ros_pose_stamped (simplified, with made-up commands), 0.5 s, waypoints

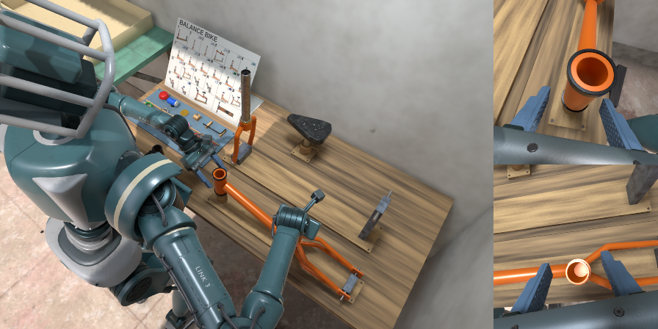R 328 -440 201, 50 5 -87, 10 -99 0, 64. L 326 -116 130, 1 -70 -71, -100 -2 0, 66. Base. Camera -114 -582 1106, 45 35 -82, 61 -79 0
right_pose: {position: {x: 0.3283, y: -0.4398, z: 0.2008}, orientation: {x: -0.965, y: -0.049, z: -0.258, w: 0.013}}
right_gripper: {position: 0.0645}
left_pose: {position: {x: 0.3256, y: -0.1164, z: 0.1304}, orientation: {x: 0.660, y: -0.650, z: 0.269, w: 0.265}}
left_gripper: {position: 0.0656}
base: {forward: 0.0000, left: 0.0000, turn_left: 0.000}

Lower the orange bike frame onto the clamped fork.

right_pose: {position: {x: 0.3258, y: -0.4397, z: 0.1690}, orientation: {x: -0.965, y: -0.049, z: -0.258, w: 0.013}}
left_pose: {position: {x: 0.3215, y: -0.1382, z: 0.1054}, orientation: {x: 0.660, y: -0.650, z: 0.269, w: 0.265}}
base: {forward: -0.0001, left: 0.0001, turn_left: 0.000}
